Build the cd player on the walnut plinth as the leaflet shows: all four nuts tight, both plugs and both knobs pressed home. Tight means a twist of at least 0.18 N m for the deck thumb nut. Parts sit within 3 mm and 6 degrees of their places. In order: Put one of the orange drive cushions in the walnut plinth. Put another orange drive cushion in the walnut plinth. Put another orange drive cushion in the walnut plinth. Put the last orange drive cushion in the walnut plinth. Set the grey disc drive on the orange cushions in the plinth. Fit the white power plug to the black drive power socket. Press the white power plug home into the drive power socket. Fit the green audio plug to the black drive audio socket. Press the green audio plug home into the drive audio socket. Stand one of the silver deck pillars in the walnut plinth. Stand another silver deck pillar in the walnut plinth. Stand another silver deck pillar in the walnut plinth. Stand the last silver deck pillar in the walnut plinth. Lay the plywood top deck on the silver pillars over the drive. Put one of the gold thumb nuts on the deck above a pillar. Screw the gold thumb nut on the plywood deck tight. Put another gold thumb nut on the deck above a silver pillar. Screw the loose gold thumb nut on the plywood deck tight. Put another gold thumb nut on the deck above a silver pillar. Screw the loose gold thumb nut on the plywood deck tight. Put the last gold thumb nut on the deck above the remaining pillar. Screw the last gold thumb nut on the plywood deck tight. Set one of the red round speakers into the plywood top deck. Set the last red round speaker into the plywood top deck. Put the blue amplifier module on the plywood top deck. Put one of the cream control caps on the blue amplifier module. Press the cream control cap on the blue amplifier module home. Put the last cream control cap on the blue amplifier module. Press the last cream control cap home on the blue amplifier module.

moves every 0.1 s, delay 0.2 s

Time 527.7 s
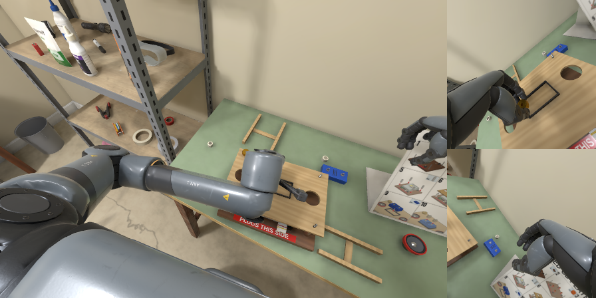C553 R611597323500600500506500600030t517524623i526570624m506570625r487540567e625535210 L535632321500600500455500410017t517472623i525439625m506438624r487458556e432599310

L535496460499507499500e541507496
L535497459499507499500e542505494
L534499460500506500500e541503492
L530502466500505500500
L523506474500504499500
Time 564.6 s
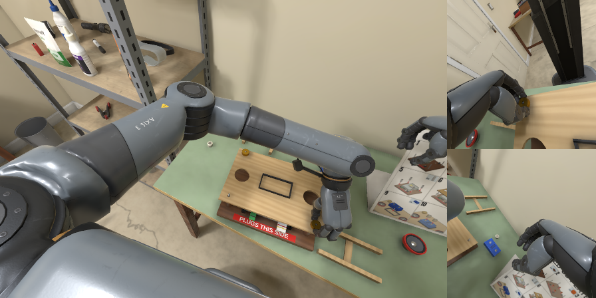C553 R610598323500600500506500600030t517524623i526570624m506570625r487540567e624535211 L564642293500600499493501600015t517469623i525436625m506440623r487458556e482567323

Lt501485495i499510497m500505498r500499500
L499500500t500496499i500502499m500501499r500499500
Lt500501500i500499500m500499500r500501500
L500499500t500501500i500498500m500499500r500501500
L500499500500495500500t500502500i500498500m500498500
L499498501500476500500t500502500i500498500m500498500
L499497501501459500500t500503500i500497500m500496500e468487517
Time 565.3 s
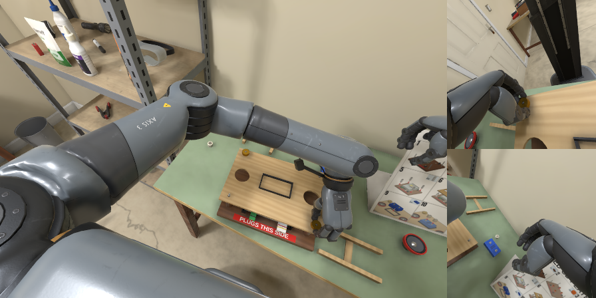C553 R610597323500600500506500600030t517524623i526570624m506570625r487540567e625535210 L564642293500600500494500600019t517472623i525434625m506439623r487458556e484566322

L498498501501453500500i500498500
L499499500501455499500r500500501e478464513
L499499500500462499500m500498500r500501503
L500499499499469499500e488483505
R502500499 L500500498499472499500t500501500m500497501r500501505e480517503
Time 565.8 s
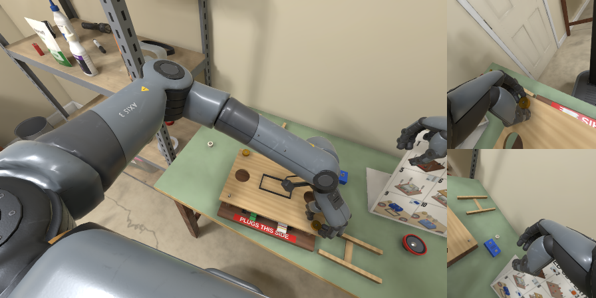C553 R611598323500600500506500600030t517524623i526570624m506570625r487540567e625535210 L565642294499600501433499574025t517475623i526431625m506434623r487458556e472557329

L499500498500469500500r500501506
R498500501 L498500500500464499500m500498501r500501506
L499499500500460499500r500500504
L500499500501456499500
L502499500501453500500t500501501m500499500r500500501
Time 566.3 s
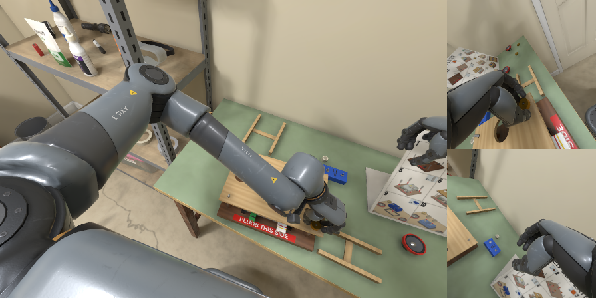C553 R611598323500600500506500600030t517524623i526570624m506570625r487540567e625535210 L564642293499600500403499524028t517475623i526431625m506431624r487460564e461566329

L501500500501451500500r500500501
L500501500501450500500e521537475
L500503499501450500500
L500504499501456500500e531522476
L500502499501474501500e521508487
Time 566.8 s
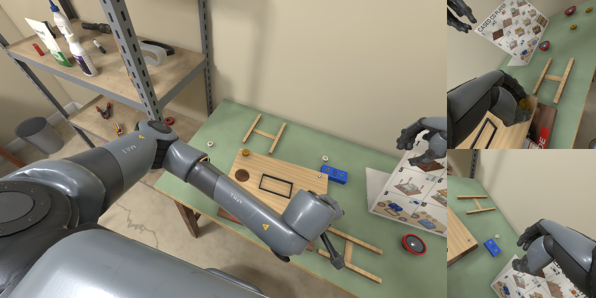C553 R611598323500600500506500600030t517524623i526570624m506570625r487540567e625535211 L564642293500600499419500441029t517476624i526431625m506430624r487460566e461591319

L500501500501491501500
hold
L499500500
Lt500495500i500503500m500503500
Lt500494500i500504500m500505500
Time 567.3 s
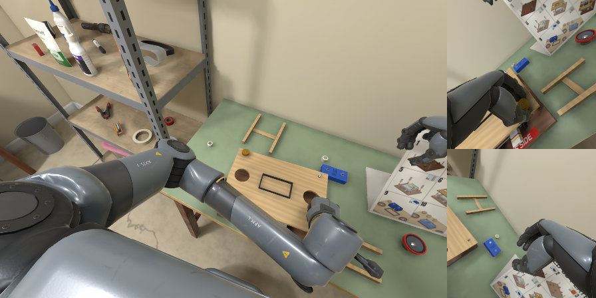C553 R610598323500600500506500600030t517524623i526570624m506570625r487540567e625535211 L564643293500600500451500413029t517476624i526431625m506430624r487460566e469597312

Lt500494500i500505500
Lt500499500i500505500m500505500
Li500505500m500505500
Lt501491497i500503499m500502499
Lt502480494i500506497m500505497r500500497
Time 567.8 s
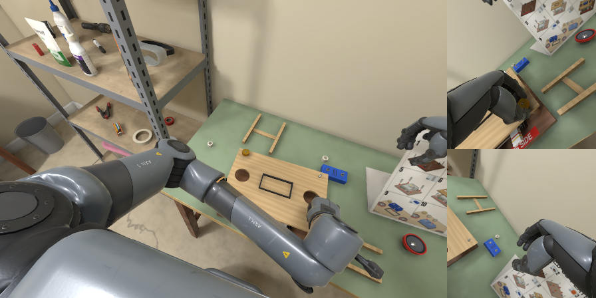C553 R611598323500600500506500600030t517524623i526570624m506570625r487540567e625535211 L564643293500600500450500413021t517473624i525435625m506435624r487460566e470597312

Lt503471490i499510496m500509495
L500500501500504500500t503473491r500500497
L500500502500522500500i499512497r500500497
L501501502500541500500r500500497e475474527
R500500501 L501501502500549500500i499513496
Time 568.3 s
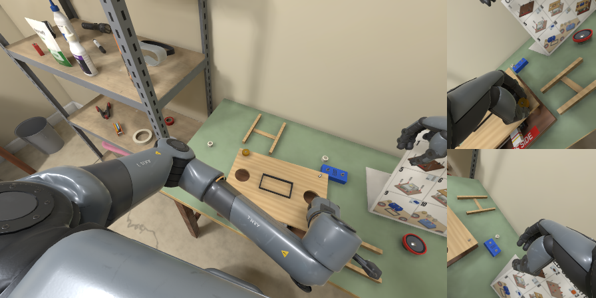C553 R611597323500600500506500600030t517524623i526570624m506570625r487540567e625535211 L564643293500600500445500417016t516470623i525436624m506437623r487460563e469596313

L501501502500551500500r500500497e478463526
L502502501499551500500
L502502500499550500500e499452520
L501502500499545500500t501475491m500505498r500499498
L501502499499540500500
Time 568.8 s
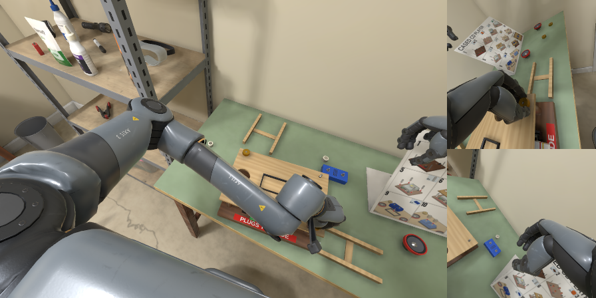C553 R611597323500600500506500600030t517524623i526570624m506570625r487540567e625535210 L564642293500600500400500491015t518469624i525435624m506440623r487460559e459579326

L501502499499536500500
R501500499 L501502499500531500500t500476491r500499499e533450498
L501502500500526500500e521481496
L501502499500525500500e507516497
R500500501 L500502499500522500500t497476491i499516495m500502499r500499499e499530498
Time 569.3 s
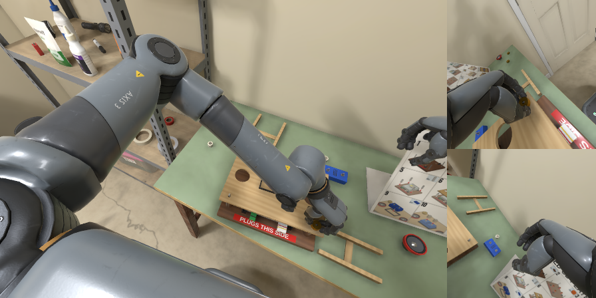C553 R611597323500600500506500600030t517524623i526570624m506570625r487540567e625535210 L564642294500600500416500554015t520469624i525434625m506441622r487458557e470551330

L500502498499514500500
hold
hold
Lt495477491m500503499
Lt496486495i499510497m500502499
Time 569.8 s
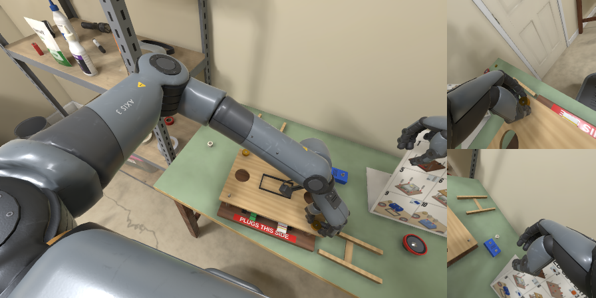C553 R611597323500600500506500600030t517524623i526570624m506570625r487540567e625535210 L564642294500600499431501572014t521468623i525434625m506441622r486457556e470558329

Lt500498500i500502500m500501500
Lt500501500i500499500m500499500
Lt500501500i500498500m500498500
Lt499501500i500498500m500497500
Lt499502500i500497500m500497500
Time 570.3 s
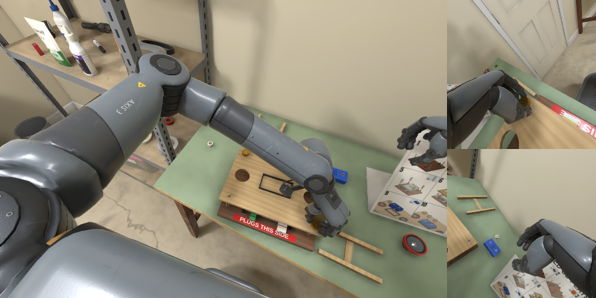C553 R611597323500600500506500600030t517524623i526570624m506570625r487540567e625535210 L564642294500600500431500572017t522470624i525433625m506441623r486457556e470558329

Lt498505500i500495500m500493501r500501503
Lt496506500i501495500m500491502r500501505
Lt495507500i500495500m500491502r500500506
Lt495506500m500496501r500501505
Lt495505500r500501505
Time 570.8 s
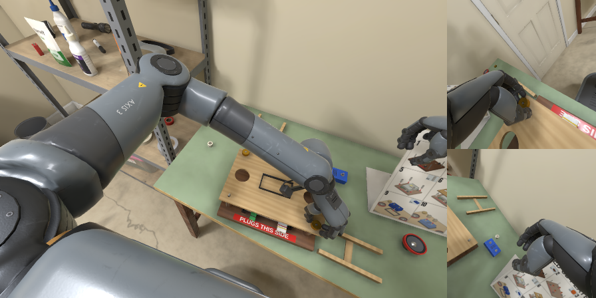C553 R611597323500600500506500600030t517524623i526570624m506570625r487540567e625535211 L564642294500600500431500573027t520474623i526429625m506432624r487458560e471558329

Lt497503500m500501500r500502505
Lt500497500i500501500r500501503
Lt502484497i499507499m500507498r500500499
Lt504471491i499514497m500513495r500500497
L500501500t505465486i499518495m500516493
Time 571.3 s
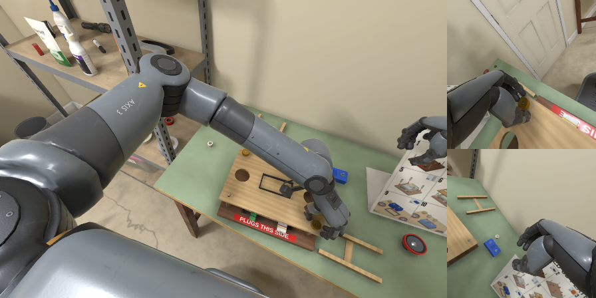C553 R611597323500600500506500600030t517524623i526570624m506570625r487540567e625535210 L564642293500600500431500573031t516477623i526427625m506430624r487460566e471558329

Lt504472489i499513497m500511496r500500497
L501500498501507500500i499514496r500500497
L502501497501524500500t505474490i499515496
L502501496500538500500t505473489i499517495m500509497r500500497
L501501496499545500500
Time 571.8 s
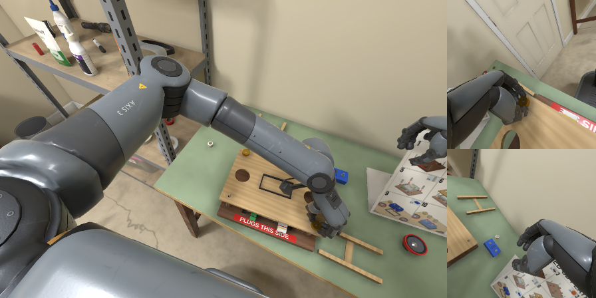C553 R611597323500600500506500600030t517524623i526570624m506570625r487540567e625535210 L564642294500600501438500578013t516466621i525433624m506440622r487460562e471559329

L499500495499542501500e533509483
L498500495499525501500t502472488i498519494m500503499r500499498
hold
L496500496
L496500496500502500500i498520494m500502500r500499499
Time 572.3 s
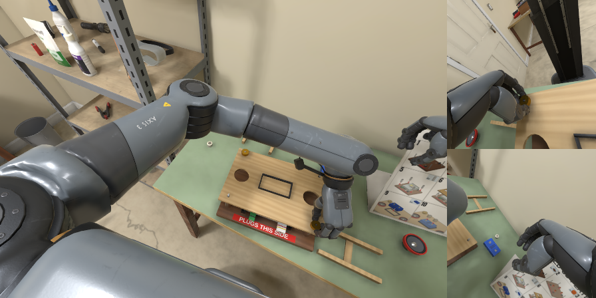C553 R610598323500600500506500600030t517524623i526570624m506570625r487540567e624535210 L565642294500600499493501600011t519466622i525432624m506445620r487459558e483566322

hold
hold
hold
L499501497t501482493i499514496m500502499
Lt500496499i500504500m500501500
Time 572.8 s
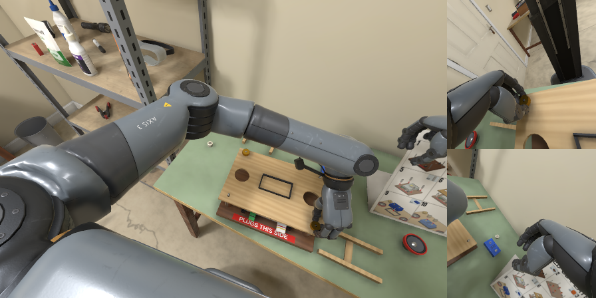C553 R611597323500600500506500600030t517524623i526570624m506570625r487540567e625535210 L565642294500600500493500600011t518465622i526431625m506444622r487458557e484566322

Lt500501500i500499500m500499500
Lt500501500i500499500m500498500
Lt500501500i500498500m500497500
Lt500502500i500497500m500496501
Lt499507500i500495500m500490502r500501502
Lt499508501i501494500m500488503r500501505
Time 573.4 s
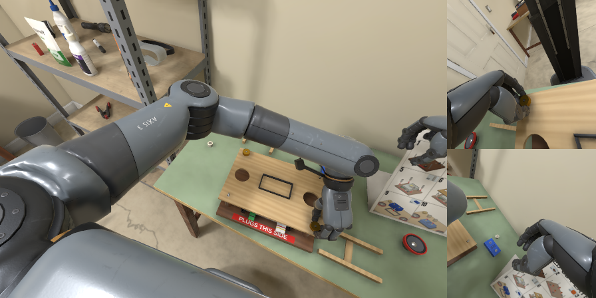C553 R611597323500600500506500600030t517524623i526570624m506570625r487540567e625535210 L565642293500600499494501600015t518468623i526430625m506443621r487458557e484566322

Lt499506501m500488502r500502506
Lt499505501m500495501r500501506
Lt499505501i500502500m500499500r500500505
Li500504500r500500503
Lt499505501i499505500r500500502
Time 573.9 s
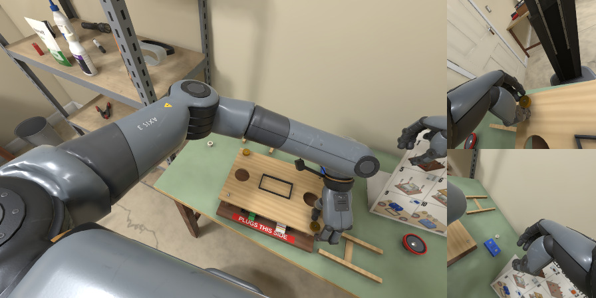C553 R611597323500600500506500600030t517524623i526570624m506570625r487540567e625535211 L565642293500600499494500600030t518474623i526424625m506429624r487460563e484566322

Li500505500
Lt499505501
L499501501
L498501500t499504500
L498502499t499503500
